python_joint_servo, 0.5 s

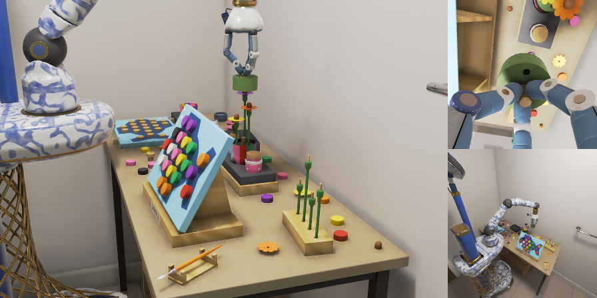R joints 16 36 -25 71 15 77 -23, 526 -273 333, 0 1 -100, 96 -29 0, 6, tips 0 -9 146, 11 6 146, -10 6 146. Torso joints 572. Base. Camera 106 -1493 535, 27 91 -30, 96 -29 -1
arm.servo_j([0.272, 0.626, -0.438, 1.233, 0.266, 1.339, -0.402])
arm.gripper.move(0.006)
arm.move_thumb(0.000, -0.009, 0.146)
arm.move_index(0.011, 0.006, 0.146)
arm.move_middle(-0.010, 0.006, 0.146)
torso.move(0.572)
base.move(0.000, 0.000, 0.000)

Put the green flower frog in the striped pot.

arm.servo_j([0.070, 0.496, -0.342, 1.420, 0.178, 1.261, -0.467])
arm.gripper.move(0.002)
arm.move_thumb(0.000, 0.005, 0.138)
arm.move_index(-0.009, -0.004, 0.133)
arm.move_middle(0.009, -0.006, 0.133)
